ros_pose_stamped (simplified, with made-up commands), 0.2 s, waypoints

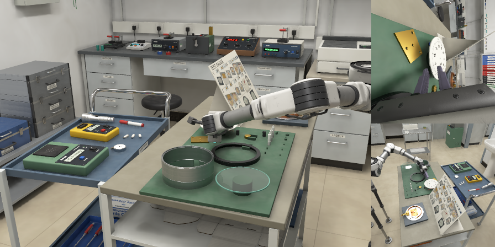R 757 2 72, 20 -89 -42, 10 -41 91, 21. Base. Camera 341 1399 632, 34 -87 -35, -93 -36 -2
pose: {position: {x: 0.7575, y: 0.0020, z: 0.0721}, orientation: {x: 0.837, y: 0.097, z: 0.058, w: 0.536}}
gripper: {position: 0.0211}
base: {forward: 0.0000, left: 0.0000, turn_left: 0.000}

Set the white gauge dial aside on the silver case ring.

pose: {position: {x: 0.7594, y: -0.0066, z: 0.0671}, orientation: {x: 0.837, y: 0.097, z: 0.058, w: 0.536}}
